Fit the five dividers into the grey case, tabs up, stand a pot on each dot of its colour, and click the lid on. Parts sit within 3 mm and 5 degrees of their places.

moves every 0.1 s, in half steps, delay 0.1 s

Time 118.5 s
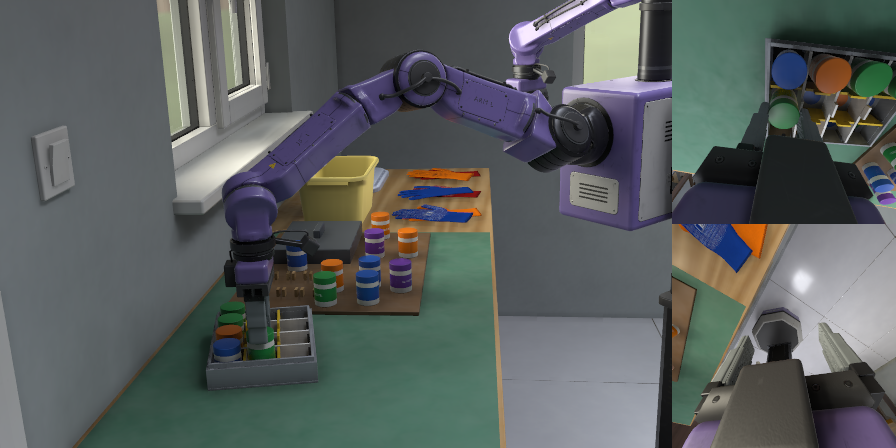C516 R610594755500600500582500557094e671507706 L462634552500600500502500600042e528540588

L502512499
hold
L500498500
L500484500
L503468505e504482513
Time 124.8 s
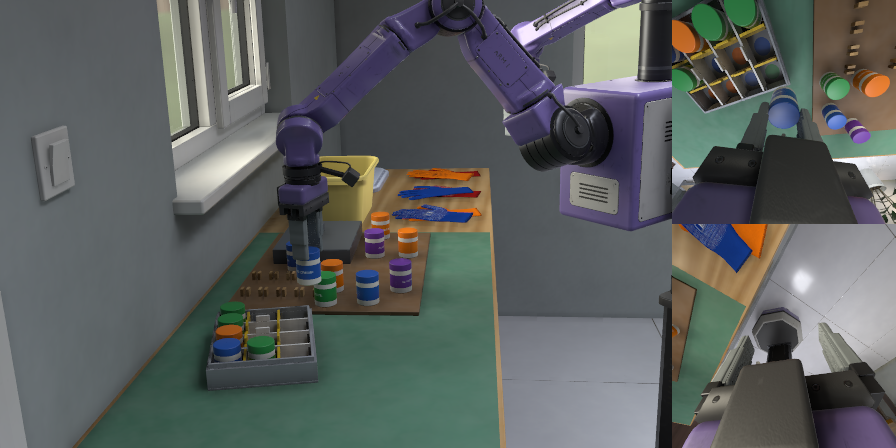C516 R610594755500600500582500557094e671507706 L479615596501600500546499589042e548512612

L426504371499530503500e440558440
L428510375499528503500e441564433
L432516382499526503500e447568428
L446522406498520501500
L461524434498514501500
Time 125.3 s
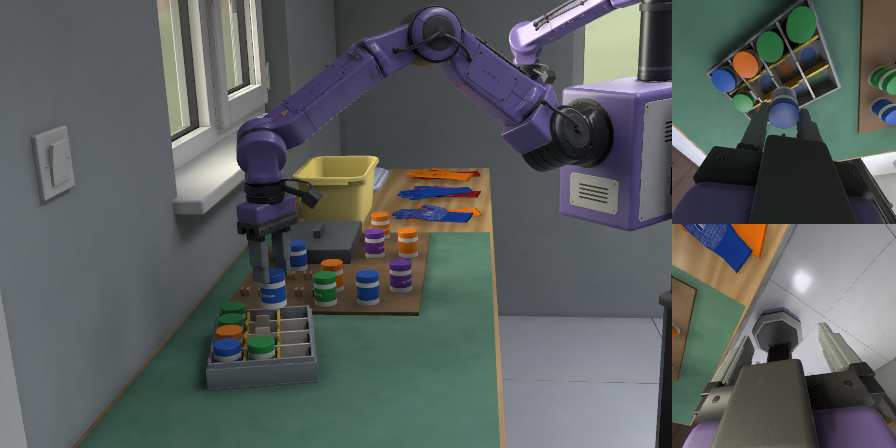C516 R610594755500600500582500557094e671507706 L465617572501600500562499578042e536523600

L478520464
hold
hold
L499500498
hold
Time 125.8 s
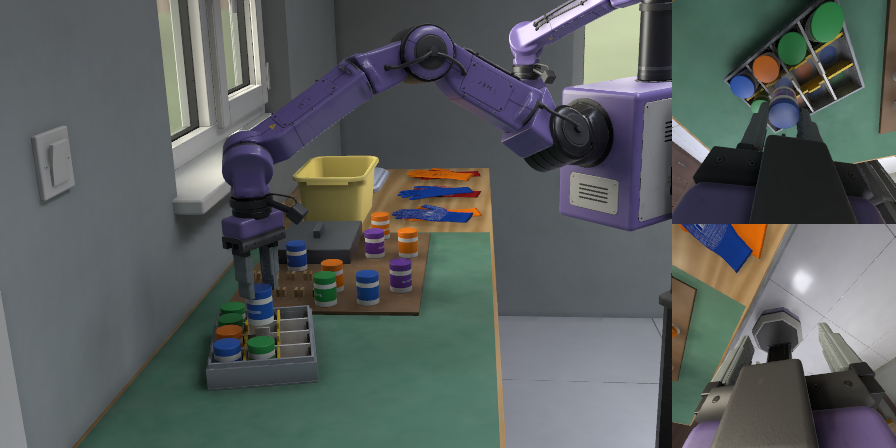C516 R610594755500600500582500557094e671507706 L462620566501600500566500575042e532529594

hold
hold
hold
L500508500
L500522500
L500550500503500501500
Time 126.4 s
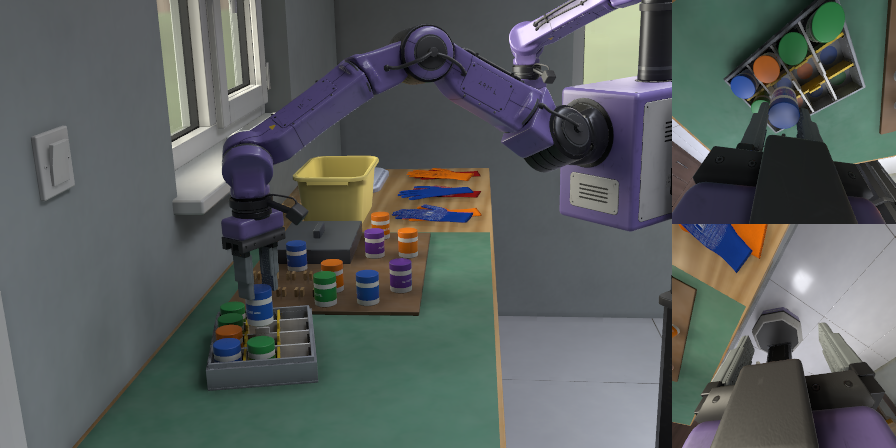C516 R610594755500600500582500557094e671507706 L462620566500600500566500575042e532530594

L500572500
L502580499
L499574498
L502556499
L502540499500500500510
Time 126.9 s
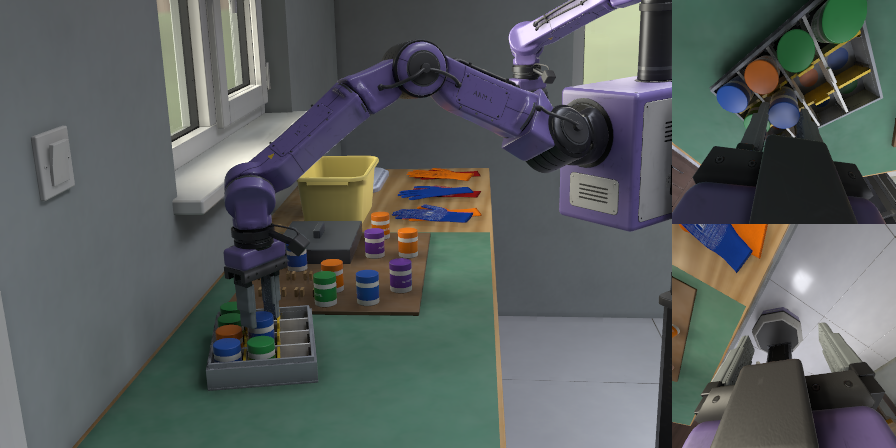C516 R610594755500600500582500557094e671507706 L461633565500600501566499575042e529535592

L501522502500500500508
hold
L500504500
L500498500
L500482500
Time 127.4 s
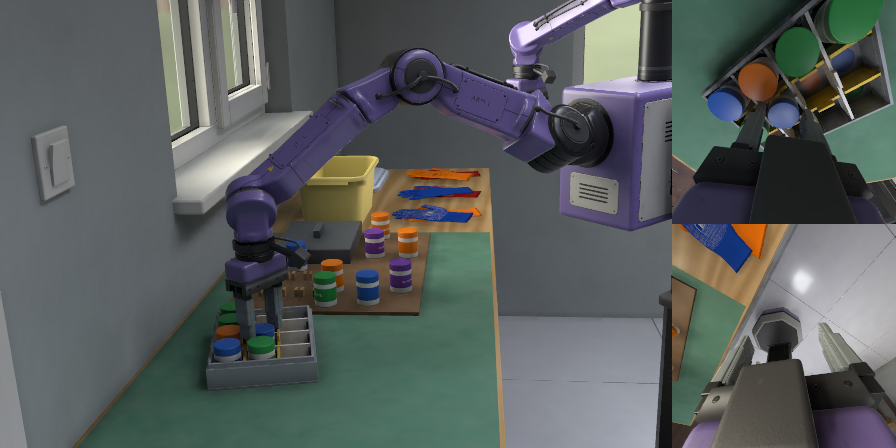C516 R610594755500600500582500557094e671507706 L461637565501600501566499575050e528538592

L503464505
L513450536
L527444574
L538454610
L547468633500500500504
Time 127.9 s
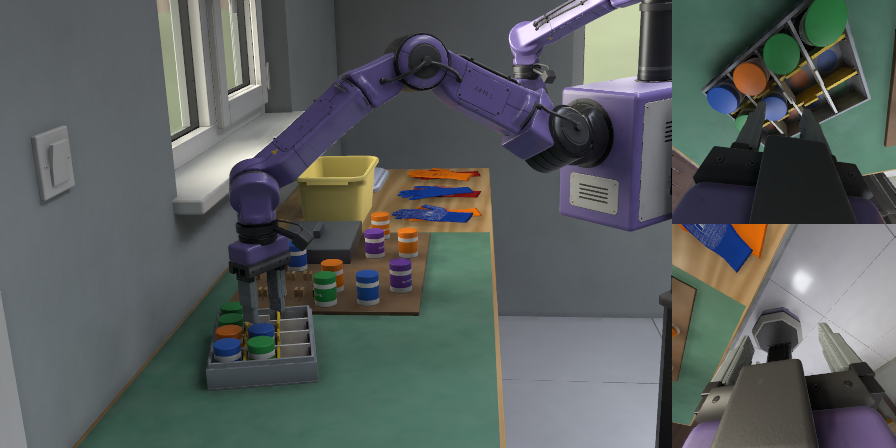C516 R610593755500600500582500557094e671507706 L463630571500600501566499575050e530533595

L550484645
L552492648
L553498650e536460589
L553500650
L554500652
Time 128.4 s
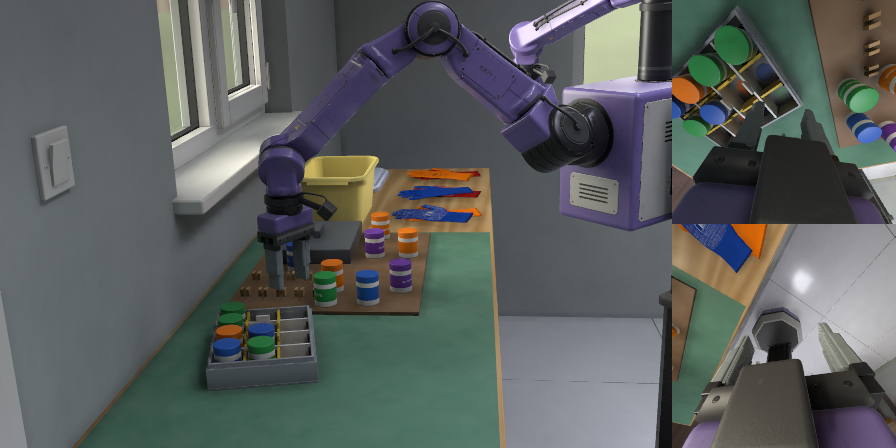C516 R610594755500600500582500557094e671507706 L473627599500600500566500575054e537521610

L553500650
L553500650
L553500650
L555500649
L555500649
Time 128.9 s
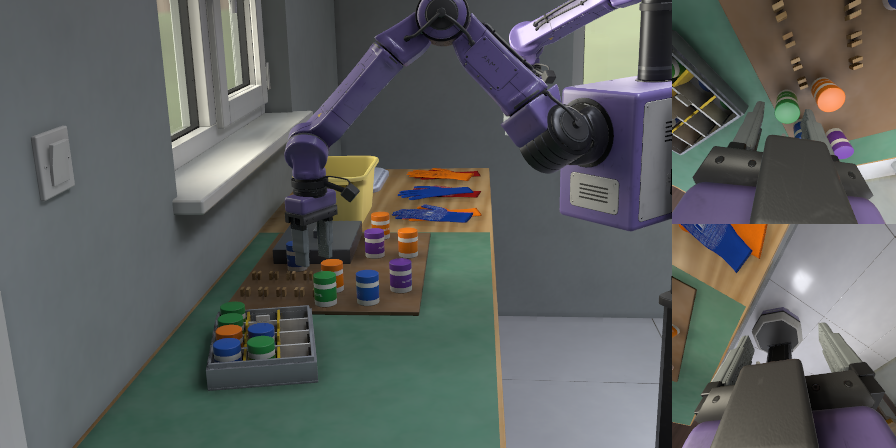C516 R610594755500600500582500557094e671507706 L482627625500600500566500575054e545516626

L553500650500502500500
L553500650e546508578
L553500650
L553500650
L553500650
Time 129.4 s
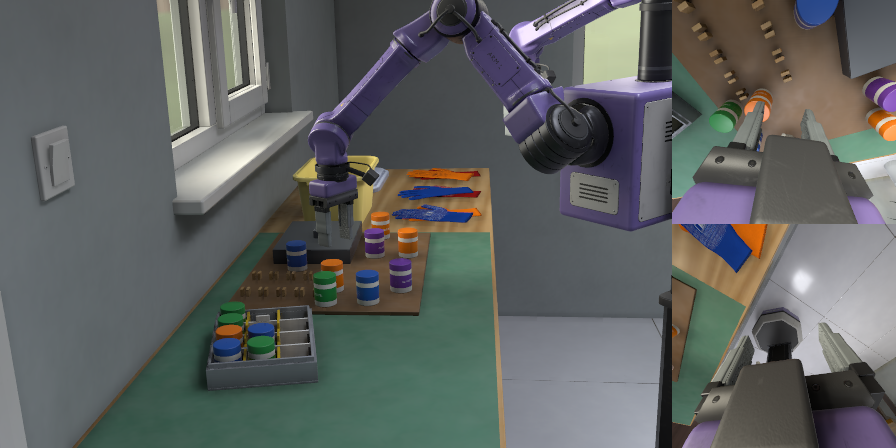C516 R610594755500600500582500557094e671507706 L492627654499600500566500575054e555517641

L553500650
L552500648
L553500650
L553500650
L551500651e533544559
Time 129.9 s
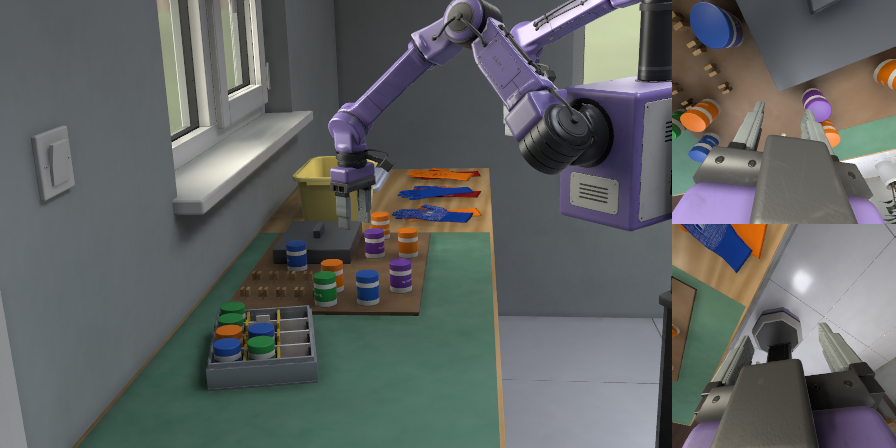C516 R610594755500600500582500557094e671507706 L504627686500600500566500575054e563521653

L553500650
L553502650
L554504647e506556544
L550506640e497560539
L541510616
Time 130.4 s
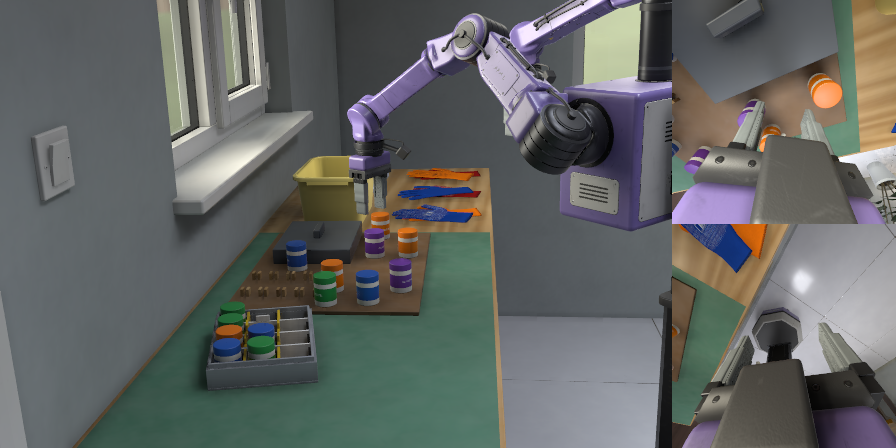C516 R610594755500600500582500557094e671507706 L514627715500600500566500575054e568530664

L528512586
L517510549
hold
hold
L501500502
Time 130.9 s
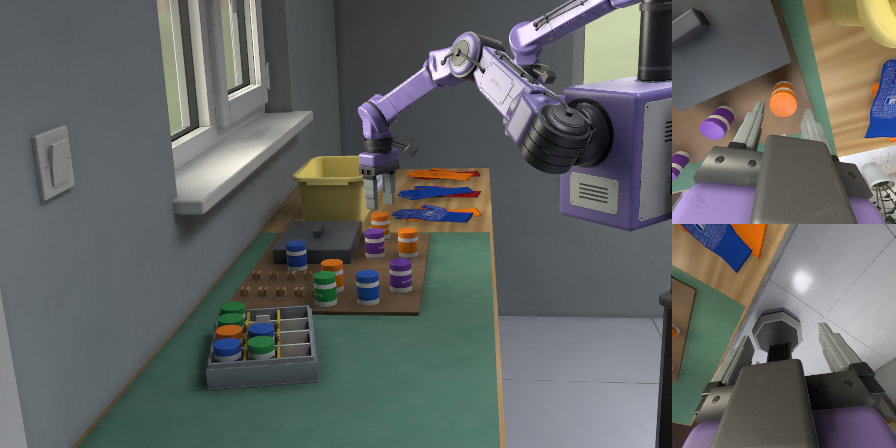C516 R610594755500600500582500557094e671507706 L519629728500600500566500575054e567539669

hold
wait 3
L497506499
L497516499
L496528500
L496536500
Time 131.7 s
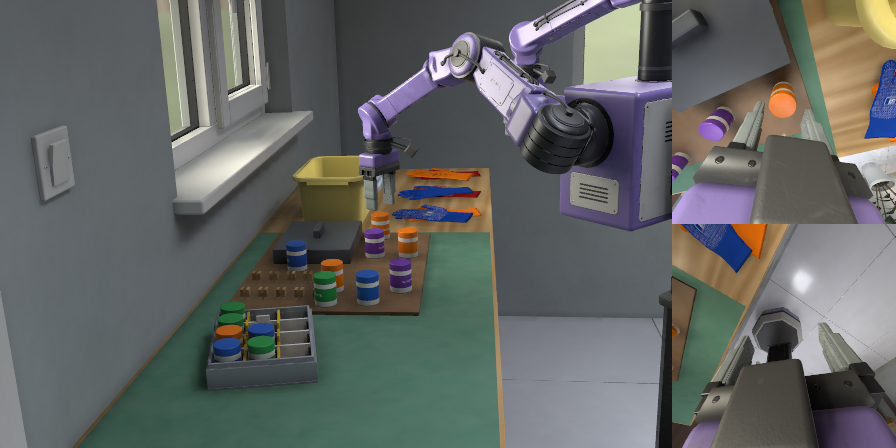C516 R610594755500600500582500557094e671507706 L519630728500600500566500575054e567540669

L497534499
L498528501
hold
L500508500
hold
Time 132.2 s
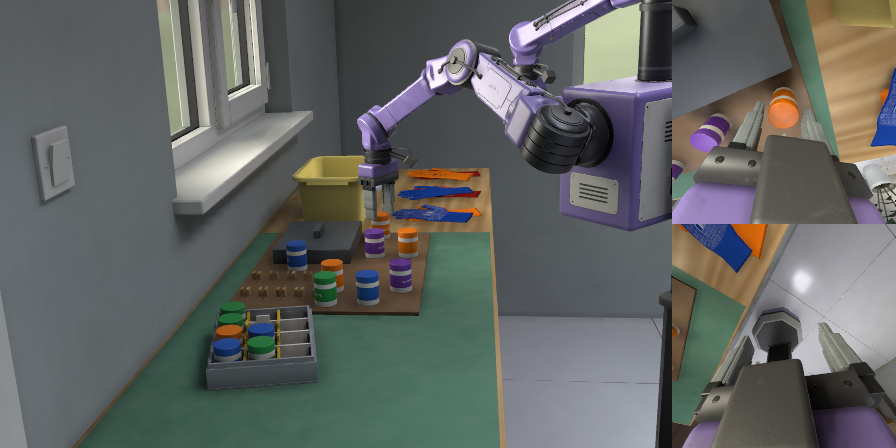C516 R610594755500600500582500557094e671507706 L518636728500600500566500575054e566543670

L502502499500500500460
L502500499500500500460
L500500500500500500460
L500500500500500500490
L500498500500500500490
L500484500500500500490
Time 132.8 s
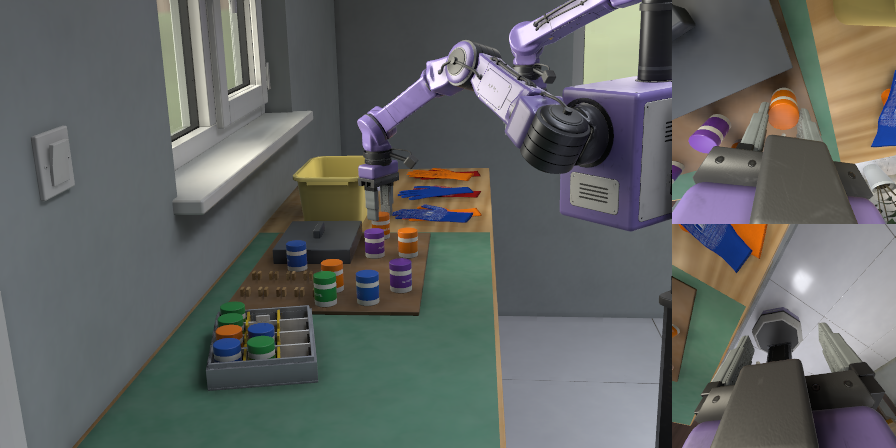C516 R610594755500600500582500557094e671507706 L518636728500600500566500575042e566543670

L499464498
L497430490
L493404477
L480398445
L468410411
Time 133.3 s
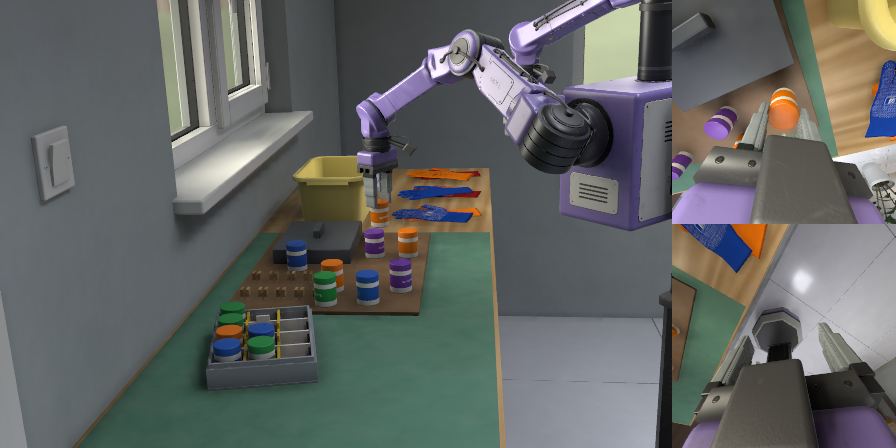C516 R610594755500600500582500557094e671507706 L517626727500600501566500575042e567538668

L456436381e502422445
L448460365e497430444
L446480357
L445492354
L446498353
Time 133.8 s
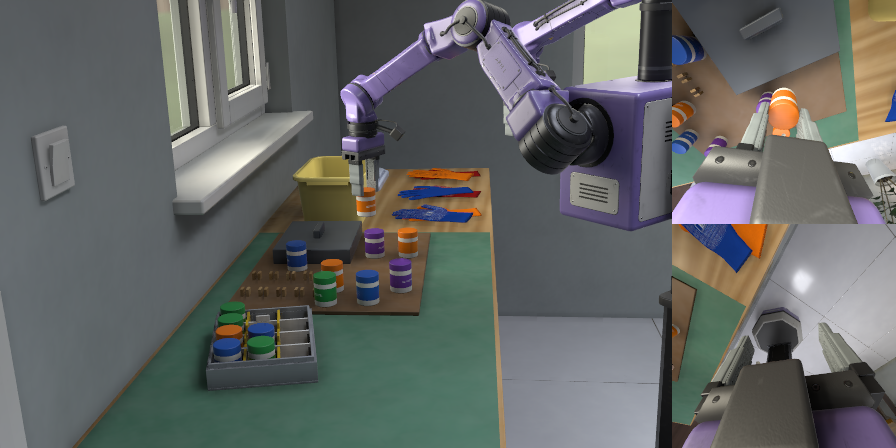C516 R610594755500600500582500557094e671507706 L508615704500600501566499575042e567523658

L445500351
L445500351
L446500353
L446500353
L446500353e468484442
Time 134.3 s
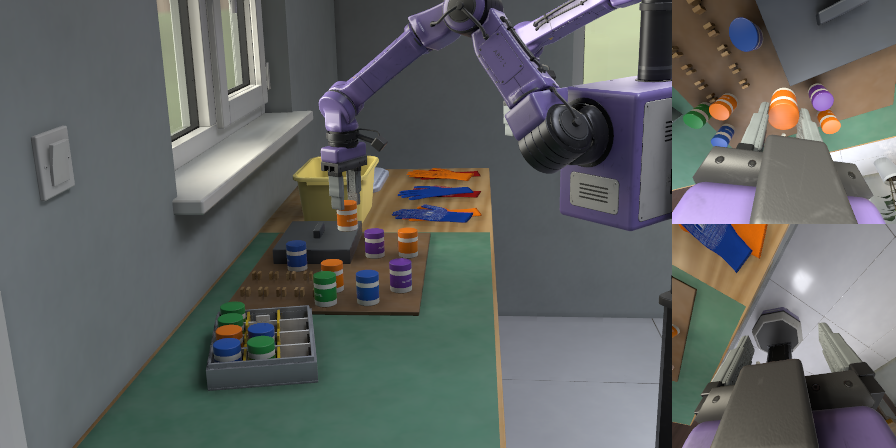C516 R610594755500600500582500557094e671507706 L497615676500600501566499575042e561515645

L446500353e467488441
L446500353
L445500355
L447502354
L447502354
